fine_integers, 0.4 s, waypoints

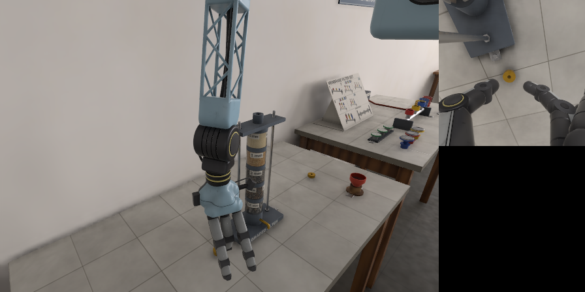R 544 96 72, 0 0 -100, -98 17 0, 43, tips 0 -35 176, 30 125 156, 0 31 178, -30 125 156. Base. Camera 107 344 568, 79 -46 -42, -51 -86 -2
54419,9600,7203,-20179,24053,28,4297,0,-3524,17576,3034,12511,15650,0,3104,17796,-3034,12487,15648,0,0,0

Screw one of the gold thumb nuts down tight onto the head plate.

54873,9685,4697,-20510,23725,30,4403,0,-3460,17591,3034,12461,15668,0,3223,17817,-3034,12462,15600,-43,0,0
